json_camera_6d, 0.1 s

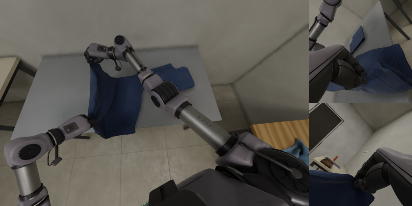R -363 -235 577, -77 18 62, -64 -22 -73, 0, tips 15 37 125, 21 49 125, 5 49 126, -11 47 121, -28 48 110. L -323 112 527, -11 3 99, -85 51 -11, 0, tips 14 -38 125, 21 -52 126, 5 -52 128, -11 -47 122, -28 -48 109. Base. Head -25 69. Camera 726, 0 -36 -93
{"right": {"position": [-0.363, -0.235, 0.577], "rotation": [-0.001, 0.960, -0.281, -0.643, -0.216, -0.735], "gripper": 0.000, "thumb": [0.015, 0.037, 0.125], "index": [0.021, 0.049, 0.125], "middle": [0.005, 0.049, 0.126], "ring": [-0.011, 0.047, 0.121], "little": [-0.028, 0.048, 0.110]}, "left": {"position": [-0.323, 0.112, 0.527], "rotation": [0.511, 0.859, 0.031, -0.853, 0.511, -0.109], "gripper": 0.000, "thumb": [0.014, -0.038, 0.125], "index": [0.021, -0.052, 0.126], "middle": [0.005, -0.052, 0.128], "ring": [-0.011, -0.047, 0.122], "little": [-0.028, -0.048, 0.109]}, "base": [0.000, 0.000, 0.000], "head": [-0.436, 1.199]}

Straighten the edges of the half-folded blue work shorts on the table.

{"right": {"position": [-0.363, -0.235, 0.577], "rotation": [-0.001, 0.960, -0.281, -0.642, -0.216, -0.735], "gripper": 0.000, "thumb": [0.019, 0.071, 0.109], "index": [0.019, 0.031, 0.117], "middle": [0.005, 0.038, 0.120], "ring": [-0.010, 0.047, 0.121], "little": [-0.029, 0.049, 0.110]}, "left": {"position": [-0.323, 0.112, 0.527], "rotation": [0.510, 0.859, 0.031, -0.853, 0.510, -0.110], "gripper": 0.000, "thumb": [0.019, -0.073, 0.108], "index": [0.020, -0.034, 0.118], "middle": [0.005, -0.038, 0.120], "ring": [-0.011, -0.047, 0.122], "little": [-0.028, -0.049, 0.109]}, "base": [0.000, 0.000, 0.000], "head": [-0.435, 1.199]}
